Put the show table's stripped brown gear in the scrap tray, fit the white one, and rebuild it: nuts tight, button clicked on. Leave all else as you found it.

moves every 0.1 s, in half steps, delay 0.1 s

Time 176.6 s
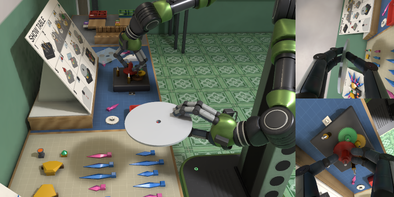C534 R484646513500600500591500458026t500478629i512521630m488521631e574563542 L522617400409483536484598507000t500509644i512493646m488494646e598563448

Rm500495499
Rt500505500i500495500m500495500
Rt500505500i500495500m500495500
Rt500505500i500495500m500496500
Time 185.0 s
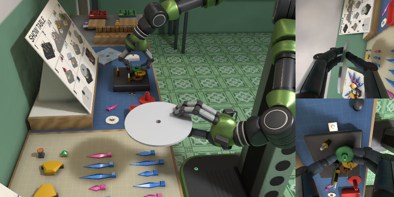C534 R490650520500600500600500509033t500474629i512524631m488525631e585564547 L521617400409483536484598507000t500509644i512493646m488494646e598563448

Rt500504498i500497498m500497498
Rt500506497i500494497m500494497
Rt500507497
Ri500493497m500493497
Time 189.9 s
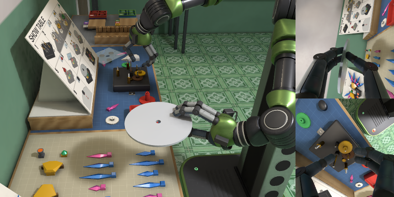C534 R494642514500600501586501449041t500470629i512529631m488529630e582564545 L521617400409483536484598507000t500509644i512493646m488494646e598563448

R502504500498500500500
hold
hold
hold
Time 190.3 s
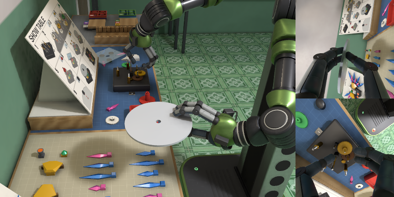C534 R494643514500600500586500449041t500470629i512529631m488529630e582564545 L522617400409483536484598507000t500509644i512493646m488494646e598563448

R502512500
R502526500
R502538500
R502540500
R502534500
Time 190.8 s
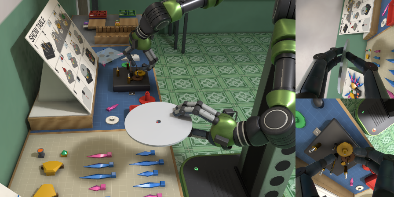C534 R494646514500600500586500449041t500470629i512529631m488529630e581564545 L521617400409483536484598507000t500509644i512493646m488494646e598563448

R504526501
hold
hold
hold
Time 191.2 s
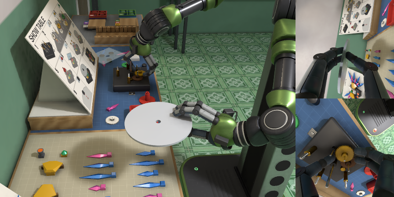C534 R494652514500600500586500449041t500470629i512529631m488529630e579564544 L521617400409483536484598507000t500509644i512493646m488494646e598563448

Rt500504500i500496500m500496500
Rt500505500i500495500m500495500
Rt500505500i500495500
Rt500505500i500495500m500495500
Rt500505500i500495500m500495500
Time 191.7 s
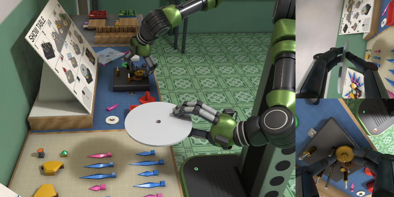C534 R494652514500600500586500449034t500474629i512525630m488525630e579564544 L521617400409483536484598507000t500509644i512493646m488494646e598563448

Rt500505500i500500499m500501500
Rt500501500i500499500m500499500
Rt500504498i500497499m500497499
Rt500506496i500493497m500494497
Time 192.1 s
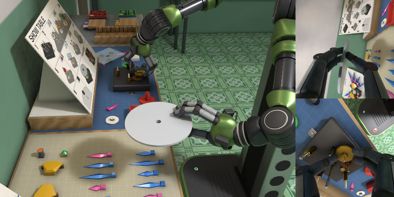C534 R494652514500600500586500449030t500477630i512524631m488524631e579564544 L522617400409483536484598507000t500509644i512493646m488494646e598563448

Rt500508495i500492497m500492497
hold
hold
R502484502
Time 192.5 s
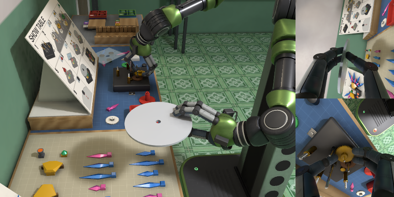C534 R494652514500600500586500449030t500477629i512524631m488524631e579564544 L521617400409483536484598507000t500509644i512493646m488494646e598563448

R502466502t500509496
R502450502
R502444502
R502442500
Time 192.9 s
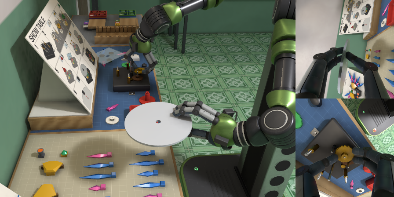C534 R494647514500600500586500449030t500477629i512524631m488524631e581564545 L521617400409483537484598507000t500509644i512493646m488494646e598563448

R498442498
R491446477500496500500
R480454452500490500500
R465470420500486498500
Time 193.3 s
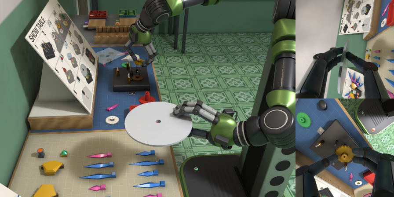C534 R493638513500600500586500449030t500477629i512524631m488524631e582564545 L521617400409483537484598507000t500509644i512493646m488494646e598563448

R454484395500482498500
R448494379500480500500
R446502377500478500500
R455532393498478500500
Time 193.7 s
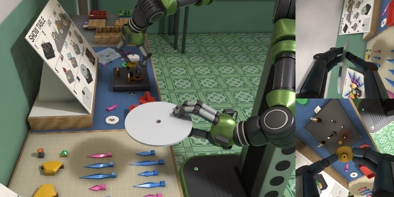C534 R486635498500600500590500457030t500477629i512524631m488524631e572563538 L521617400409483536484598507000t500509644i512493646m488494646e598563448

R465568418498480500500
R481600450498480500500
R491612475498482502500
R500596492498486502500
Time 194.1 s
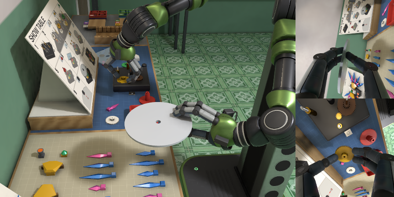C534 R479644482501600501595499469030t500477629i512524631m488524631e560559527 L521617400409483536484598507000t500509644i512493646m488494646e598563448

R502572500
R503552503
R503540503t500506498i500494498m500494498
R503526503t500502499i500498499m500498499
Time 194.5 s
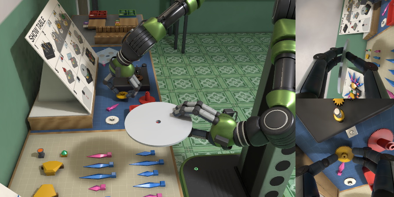C534 R479657481501600500597499474030t500477629i512524631m488524631e553555522 L521617400409483536484598507000t500509644i512493646m488494646e598563448

Rt500499500i500501500m500501500
Rt500498500i500503500m500503500
Rt500496500i500504500m500504500
R502500502t500495500i500505500m500505500
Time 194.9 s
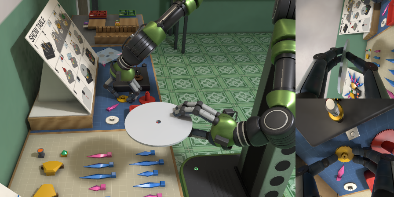C534 R479661481500600500597500475031t500477629i512525631m488525631e551554520 L522617400409483536484598507000t500509644i512493646m488494646e598563448

Rt500495500
Rm500502500
hold
hold
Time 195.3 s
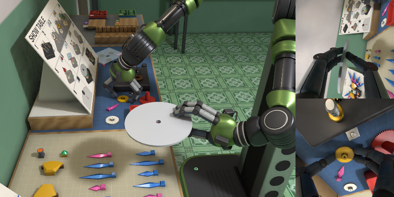C534 R479661481500600500597500475041t500471629i512529631m488530631e550554520 L521617400409483536484598507000t500509644i512493646m488494646e598563448

R502482500t500499501
R502462502
R502430502500498500500m500499499
R505406507500496500500i500499499
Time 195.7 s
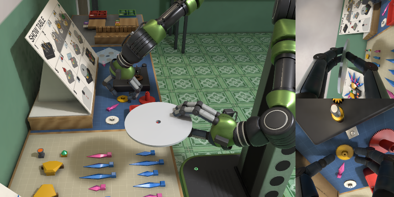C534 R479658481500600500597500475043t500470630i512530631m488530631e552555521 L521617400409483536484598507000t500509644i512493646m488494646e598563448

R507386514500494500500
R515384526500494500500
R528410556500494500500
R542444584500492500500
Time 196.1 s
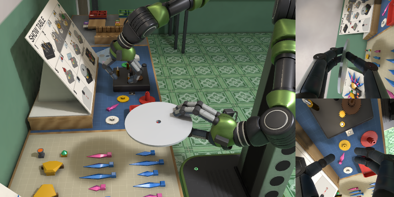C534 R480640483500600500597500477042t500470630i512529630m488529630e562560529 L522617400409483537484598507000t500509644i512493646m488494646e598563448

R554474607
R556492613500494498500
R550514597500494500500
R536532574
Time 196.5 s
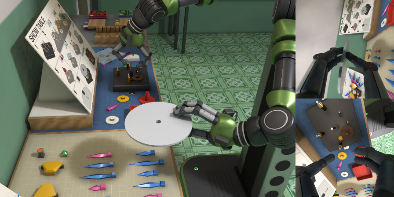C534 R488635500500600499598500481042t500470630i512529630m488529630e576563541 L522617400409483537484598507000t500509644i512493646m488494646e598563448

R523542542502496500500
R510542519
R505530507
R502514502500500500500
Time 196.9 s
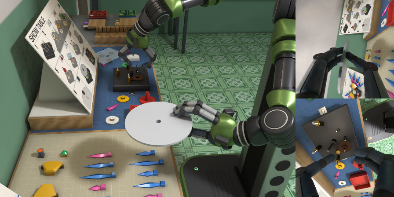C534 R492642507500600500599500483042t500470630i512529630m488529630e582564545 L521617400409483537484598507000t500509644i512493646m488494646e598563448

hold
hold
hold
R502516500
R502534500
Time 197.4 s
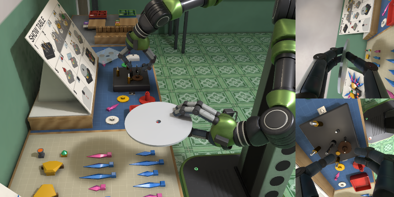C534 R492643507500600500599500483042t500470630i512529630m488529630e582564545 L522617400409483537484598507000t500509644i512493646m488494646e598563448

R502546500
R502548500
R502540500
R502528500
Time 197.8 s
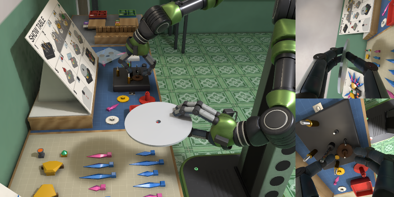C534 R492650507500600500599500483042t500470630i512529630m488529630e580564544 L521617400409483536484598507000t500509644i512493646m488494646e598563448

R502514500
hold
hold
Rt500505499i500496500m500496500
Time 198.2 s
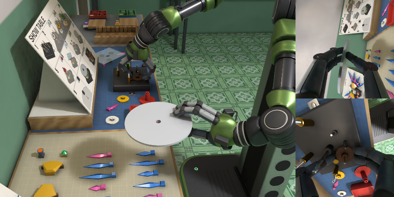C534 R492653507500600500599500483042t500470630i512529630m488529630e578564543 L521617400409483536484598507000t500509644i512493646m488494646e598563448

Ri500495500
Rt500505500m500495500
Rt500505500i500495500m500496500
Rt500504500i500500501m500496500
